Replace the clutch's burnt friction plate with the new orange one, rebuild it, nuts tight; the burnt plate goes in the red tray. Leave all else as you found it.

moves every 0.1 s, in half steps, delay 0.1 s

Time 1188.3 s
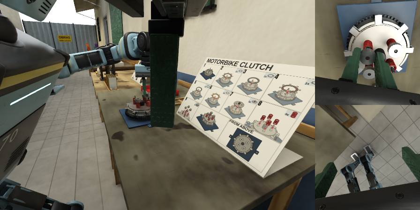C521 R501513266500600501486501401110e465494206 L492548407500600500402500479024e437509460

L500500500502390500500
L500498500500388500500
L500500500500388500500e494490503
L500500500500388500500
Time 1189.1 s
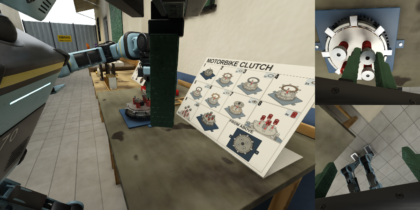C521 R501513266500600501486501401110e465494206 L492548407500600500528500404024e436506460

L500500500500388500500
L500500500500388500500e496490500
L500500500500388500500
L500500500500388500500
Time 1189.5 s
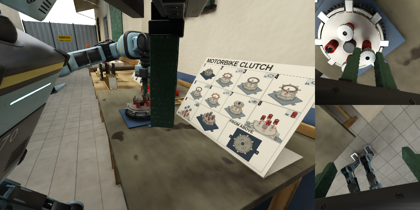C521 R501513266500600501486501401110e465494206 L492548407500600500590500456024e436504460

L500500500502386500500e496488500
L500500500502394500500
L500498500500434500500
hold
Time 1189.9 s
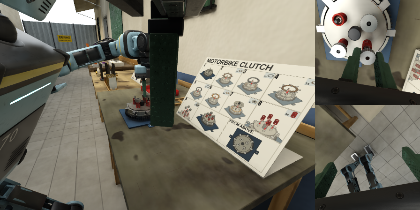C521 R501513266500600501486501401110e465494206 L492548407500600500595500532024e435502460

hold
L500500500500500500500
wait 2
L498502500
L498504500
L498506500
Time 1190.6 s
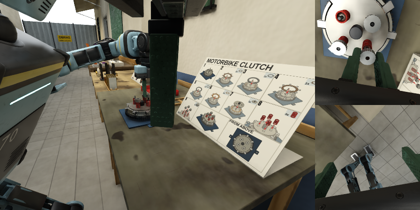C521 R501513266500600501486501401110e465494206 L492548407500600500593500536024e435502460

L500510500
L500512500
L500510500
L498508500
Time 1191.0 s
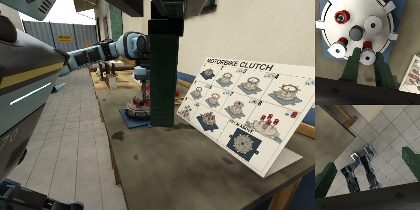C521 R501513266500600501486501401110e465494206 L492550407500600500593500536024e435503460

L498506500
hold
hold
L500504500500546500500
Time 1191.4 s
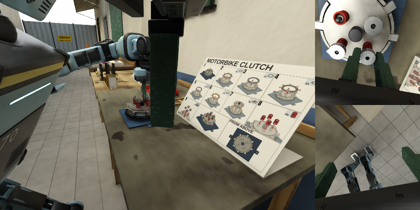C521 R501513266500600501486501401110e465494206 L492551407500600500593500536024e435503460

L500502500500592500500e502506500
L500502500500612500500
L500502500500614500500e502506500
L500502500498612500500
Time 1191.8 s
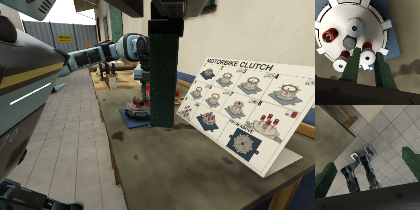C521 R501513266500600501486501401110e465494206 L492551407500600500596500473024e435505460

L500502500498614500500
L500502500500612500500e502506500
L500502500500614500500
L500502500498614500500
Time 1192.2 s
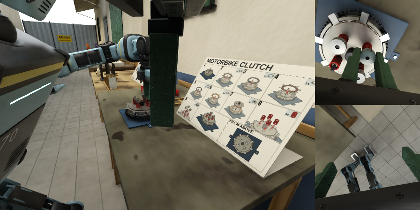C521 R501513266501600501486501401110e465494206 L492551407500600500544500410024e436506460

L500502500498612500500e504506498
L500502500498612500500
L500502500498614500500
L500502500500614500500e502510500
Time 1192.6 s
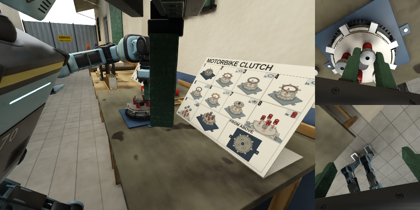C521 R501513266500600501486501401110e465494206 L492551407500600500463500407024e436508460

L500502500500612500500
L500502500498612500500e502504498
L500502498498614500500
L500502498500612500500
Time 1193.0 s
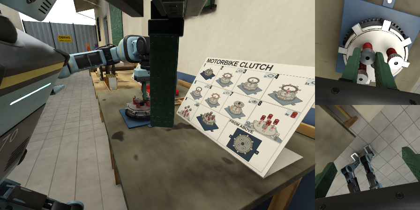C521 R501513266500600501486501401110e465494206 L492551407500600500406500465024e436510460

L500502498500612502500e500506502
L500502500498614502500
L500502500498614502500
L500502500500612500500e504506498
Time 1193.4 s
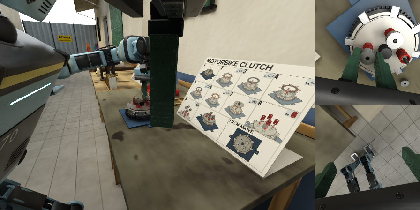C521 R500513266500600501486501401110e465494206 L492551407500600500412500547024e437511460

L500502498500612500500
L500502498500614500500
L500502500498614500500e500502500
L500502500498612502500
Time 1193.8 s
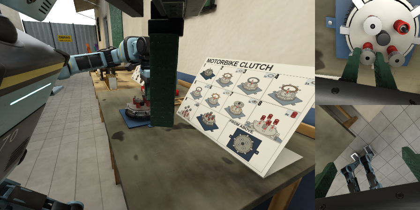C521 R501513266500600501486501401110e465494206 L492551407500600500476500597024e437513460

L500502500500604500500
L500502500500566500500
L500502500498524500500
hold
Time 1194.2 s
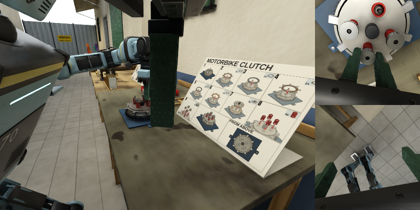C521 R501513266500600501486501401110e465494206 L492551407500600500535500594024e437514460

L500500500500500500500
L500502500500500500510
L500502500500500500508
hold
hold
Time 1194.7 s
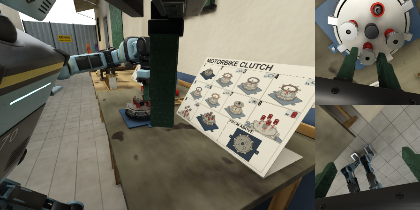C521 R501513266500600501486501401110e465494206 L492551407500600500536500593032e437514460

L500498498500492500500
L500498498500452500500
L500500500500412500500e498488500
L500500500500392500500
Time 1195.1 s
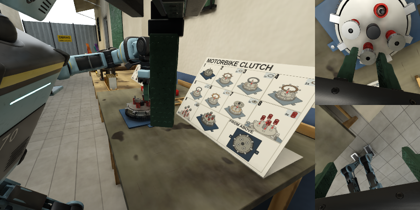C521 R501513266500600501486501401110e465494206 L492551407500600500522500598032e437514460

L500500500500386500500
L500500500500386500500
Re500502500 L500500502502388500500e498492500
L500500500502388500500
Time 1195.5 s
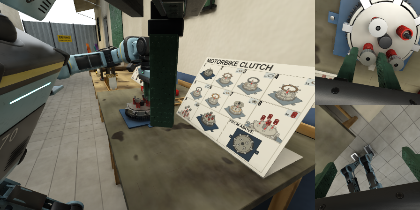C521 R501513266500600501486501401110e465494206 L492551407500600500444500583032e437513460

L500500500500386500500
L500500500500388500500e500490500
L500500500500388500500
L500498500500386500500
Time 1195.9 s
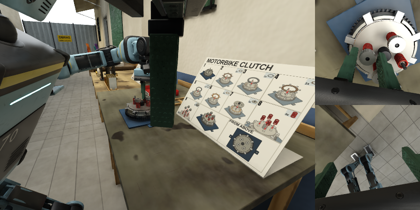C521 R501513266500600501486501401110e465494206 L492551407500600500401500514032e437511460

L500500500500388500500e496492500
L500502500500388502500
L500500500500388502500
L500500500502386500500e498492500
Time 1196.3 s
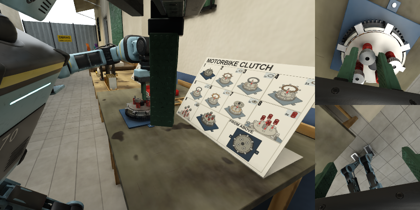C521 R501513266501600501486501401110e465494206 L492551407500600500423500436032e436509460

L500500500502388500500
L500500500500388500500
L500500500500388500500e496488500
L500500500500386500500
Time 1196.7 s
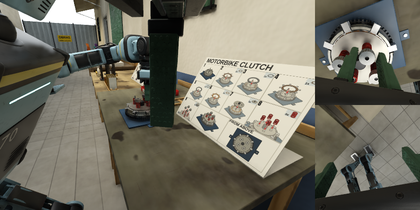C521 R501513266500600501486501401110e465493206 L492551407500600500497500400032e436508460

L500500500500388500500
L500500500500388500500
L500500500502388500500e500490498
L500500500502388500500
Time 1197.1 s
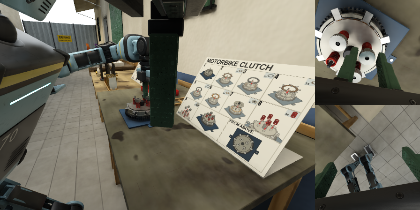C521 R501513266500600501486501401110e465494206 L492551407500600500572500431032e436506460

L500500500500388500500e496488500
L500500500500388500500
L500500500500394500500
L500500500500432500500
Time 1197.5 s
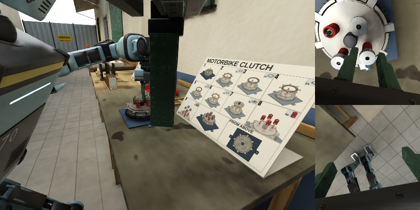C521 R501513266501600501486501401110e465493206 L492551407500600500600500507032e435504460

hold
hold
L500500500500500500478
hold
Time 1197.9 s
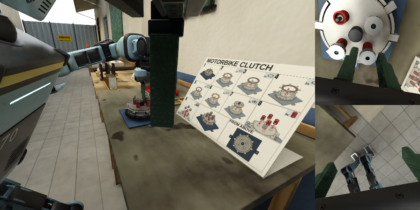C521 R501513266500600501486501401110e465494206 L492551407500600500593500536032e435504460

hold
hold
L500500500500508500500
L500500500500546500500e502498498
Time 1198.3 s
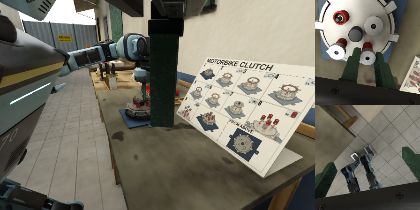C521 R501513266500600501486501401110e465494206 L492551407500600500593500536024e435504460

L500500500500588500500
L500500500500608500500
L500500500498614500500e502506500
L500500500498614500500
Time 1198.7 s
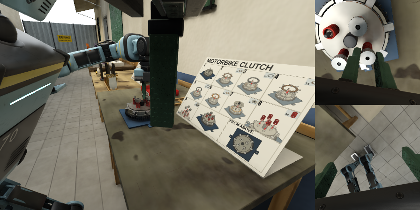C521 R501513266500600501486501401110e465494206 L492551407500600500599500483024e435505460

L500500500500612500500
L500500500500612500500e502508500
L500500500498612500500
L500500500498612500500
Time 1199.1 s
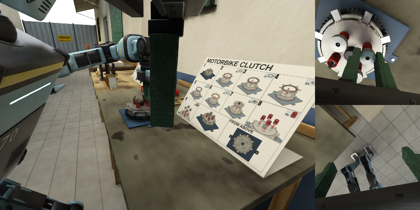C521 R501513266500600501486501401110e465494206 L492551407500600500553500415024e436506460

L502500500498614500500e502508500
L502500500498612500500
L502500500498612500500e498504502
L502500500498612500500
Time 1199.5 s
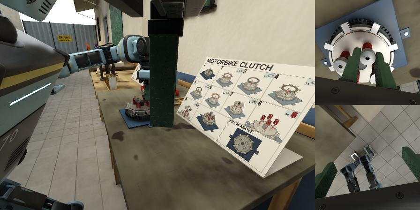C521 R500513266500600501486501401110e465494206 L492551407500600500472500404024e436508460

L500500498498612500500
L500500498498612500500e502506500
L500500498498614500500
L500500498498612500500
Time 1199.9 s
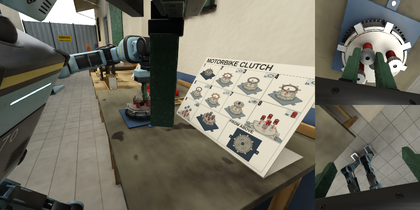C521 R501513266500600501486501401110e465494206 L492551408500600501410501456024e436510460

L500500498498612502500e502504500
L500500498498614502500
L500500498498614502500
L500500498500614500500e504504498
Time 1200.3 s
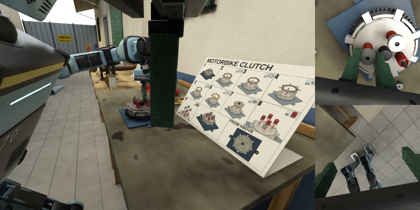C521 R501513266500600501486501401110e465494206 L492551408500600500407500537024e437511460

L500500498500612500500
L500500498498612500500
L500500498498614500500e500502500
L500500498498614500500
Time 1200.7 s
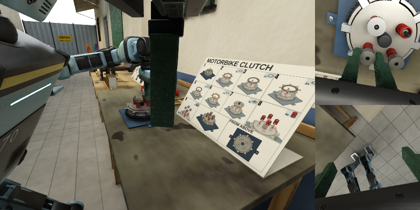C521 R501513266500600501486501401110e465494206 L492551407500600500465500594024e437513460

L500500498498604500500
L500500500500566500500
hold
hold
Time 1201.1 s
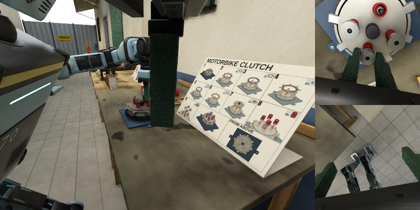C521 R501513266500600501486501401110e465494206 L492552407500600500534499594024e437514460

hold
L500500500500500502510
L500500500500500502508
hold
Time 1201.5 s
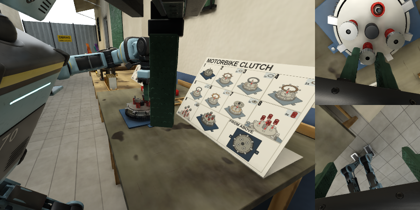C521 R501513266500600501486501401110e465494206 L492552407500600501536500593032e437514460

hold
L500500500500476500500
L500500500500430498500
L500500500500398498500e496494502
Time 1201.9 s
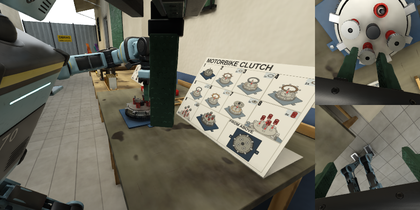C521 R501513266500600501486501401110e465494206 L492552407500600500522500597032e438514460

L500500500500390500500
L500498500500388500500e498488500
L500500500500386500500
L498500500500388500500
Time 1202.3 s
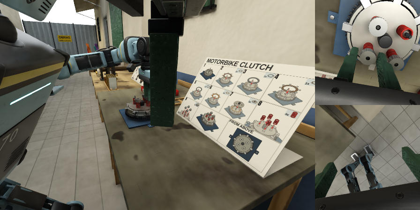C521 R501513266501600501486501401110e465494206 L492551407500600500444500583032e437512460

L498502500500388500500e500494500
L500500500502388500500
L500498500502386502500
L500498500500386500500e500490500
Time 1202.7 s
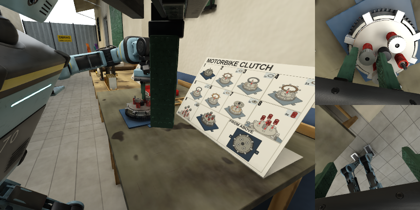C521 R501513266500600501486501401110e466494206 L492552407500600500401500514032e437511460

L500500500500388500500
L500500500500388500500
L500502500500388500500e496490500
L500502500500388500500
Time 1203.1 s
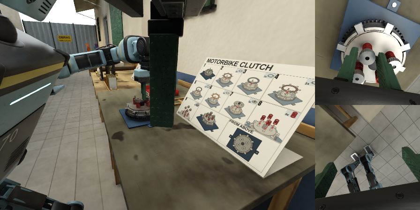C521 R501513266500600501486501401110e465494206 L492551407500600500424500436032e436510460

L500500500500386500500
L500500500500386500500
L500500500500388500500e500490498
L500500500500388500500
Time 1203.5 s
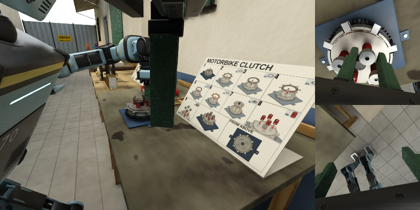C521 R501513266500600501486501401110e465494206 L492552407500600500497500400032e436509460

L500500500500388500500
L500500500502388502500e500490498
L500500500502388502500
L500498500500388500500
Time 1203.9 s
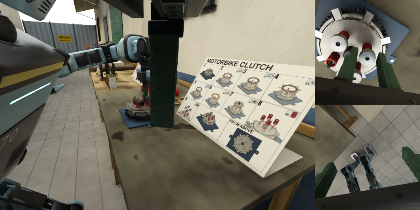C521 R501513266500600501486501401110e465494206 L492552407500600500572501431032e436506460

L500498500500388498500e496488500
L500500500500388500500
L500500500500386500500
L500502500502412500500
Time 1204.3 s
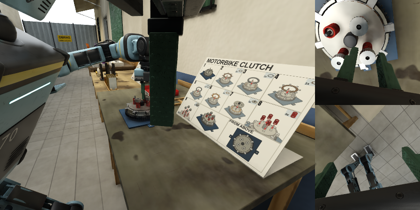C521 R500513266500600501486501401110e465493206 L492551407500600500600500507032e435504460

L500500500502456500500
hold
hold
L500500500500500500478
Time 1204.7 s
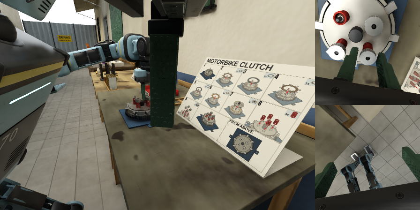C521 R501513266500600501486501401110e465493206 L492552407500600500593500536032e435504460

hold
hold
hold
L500500500500526500500e498496500
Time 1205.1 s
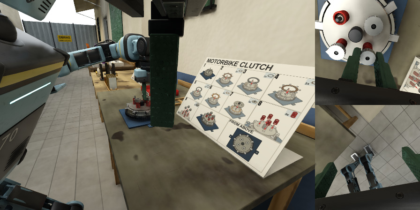C521 R501513266500600501486501401110e465493206 L492552407500600500593500537024e435504460

L500500500498570500500
L500500500498602500500
L500500500498612500500e500508502
L500500500498612500500
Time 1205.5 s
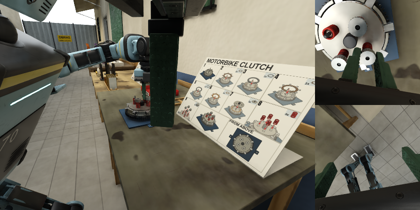C521 R501513266500600501486501401110e465494206 L492552407500600500598500483024e435505460

L500500500498612500500
L500500500500612500500e504504498
L500500500500612500500
L500500500498614500500
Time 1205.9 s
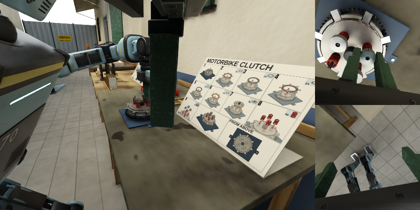C521 R501513266500600501486501401110e465494206 L492552407500600500553500415024e436507460

L500500500498614500500e504506498
L500500500498612500500
L502500500498612500500
L502500500498612500500e504506498
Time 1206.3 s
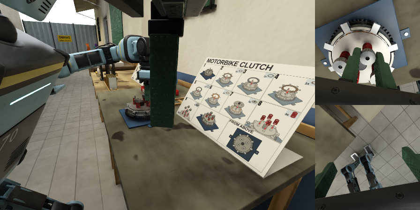C521 R501513266500600501486501401110e465494206 L492552407500600500473500404024e436508460

L500500498498612500500
L500500498498614500500
L500500498498612500500e502504502
L500500498498612500500
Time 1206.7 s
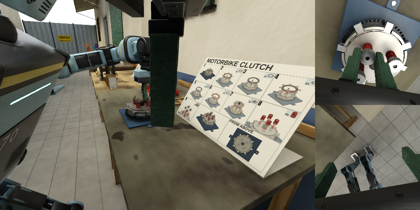C521 R501513266500600501486501401110e465494206 L492552408500600501410500456024e436510460

L500500498498614500500
L500500498498614500500e504506498
L500500498498612502500
L500500498498612502500
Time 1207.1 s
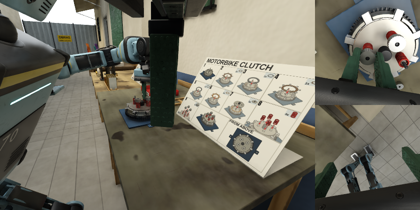C521 R501513266500600501486501401110e465494206 L492552408500600500407500537024e437511460

L500500498498612500500e500502500
L500500498500612500500
L500500498500614500500
L500500498498614500500
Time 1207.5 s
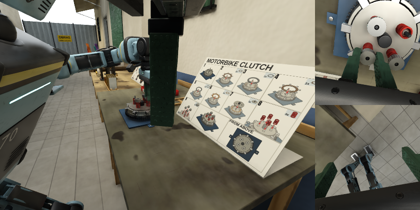C521 R501513266500600501486501401110e465493206 L492552407500600500465500594024e437512460

L500500498498612500500e498504502
L500500500498586500500
L500500500500544500500
hold
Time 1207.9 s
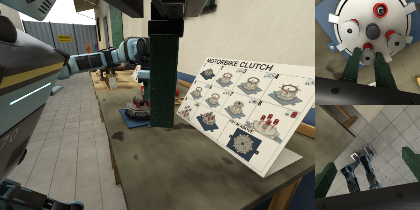C521 R501513266500600501486501401110e465494206 L492552407500600500534500594024e437513460

hold
L500498500500500500510
L500498500500500500508
L500500500
